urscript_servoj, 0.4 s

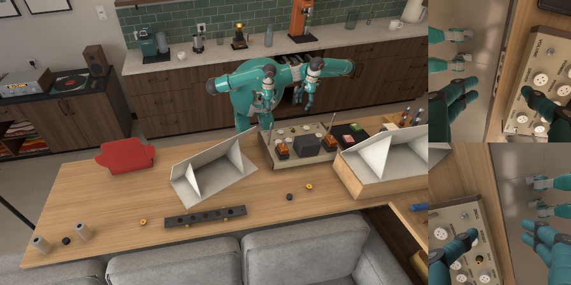R joints 141 63 -70 98 118 -106 -97, 462 -113 1039, 0 1 -100, -98 18 1, 64, tips 0 -41 146, 12 40 147, -12 40 147. L joints 136 66 -65 103 -62 101 81, 454 107 1032, 1 -13 -99, 99 11 0, 63, tips 0 41 145, 12 -39 147, -12 -40 147. Torso joints 327. Base. Camera 1513 -550 1854, -73 9 -68, 19 98 -7
servoj([2.4604, 1.0982, -1.2259, 1.7134, 2.0601, -1.8554, -1.6993]) # right
rq_move(126) # right
set_thumb([0.000, -0.041, 0.146]) # right
set_index([0.012, 0.040, 0.147]) # right
set_middle([-0.012, 0.040, 0.147]) # right
servoj([2.3746, 1.1565, -1.1259, 1.7982, -1.0775, 1.7694, 1.4084]) # left
rq_move(127) # left
set_thumb([0.000, 0.041, 0.145]) # left
set_index([0.012, -0.039, 0.147]) # left
set_middle([-0.012, -0.040, 0.147]) # left
set_torso([0.327])
set_base([0.000, 0.000, 0.0000])

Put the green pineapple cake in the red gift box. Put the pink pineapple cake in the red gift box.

servoj([2.4594, 1.0989, -1.2260, 1.7124, 2.0596, -1.8553, -1.7012]) # right
servoj([2.3746, 1.1547, -1.1265, 1.7963, -1.0783, 1.7694, 1.4080]) # left
rq_move(126) # left
set_index([0.012, -0.040, 0.147]) # left
set_base([0.006, 0.067, -0.0008])
